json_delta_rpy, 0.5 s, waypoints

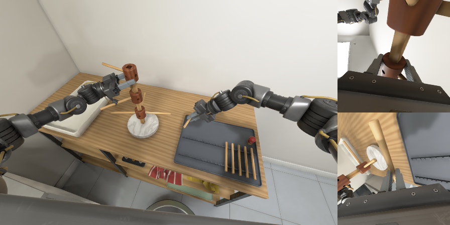R 566 -72 159, 6 64 -77, -28 -73 -62, 11. L 607 215 375, 31 -91 27, 94 33 0, 57. Base. Camera 125 6 727, 64 6 -77, 9 -100 0

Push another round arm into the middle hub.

{"right": {"position": {"x": 81.6, "y": 121.8, "z": 70.2}, "rotation": {"roll": 19.1, "pitch": -5.6, "yaw": -12.6}, "grip": 0.00}, "left": {"position": {"x": 0.6, "y": 1.0, "z": -4.2}, "rotation": {"roll": 0.4, "pitch": 0.4, "yaw": 0.0}, "grip": 0.43}}
